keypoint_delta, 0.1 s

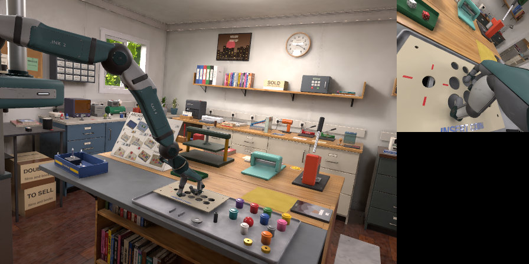R 6 437 1005, 0 100 0, 88 0 47, 26, tips 16 19 106, 16 75 107, 7 43 75. Base. Camera 452, 1 16 99, 100 -9 0

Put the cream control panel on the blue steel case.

R499501500505501502497501498t501505500i500495500m500500500 B500500500
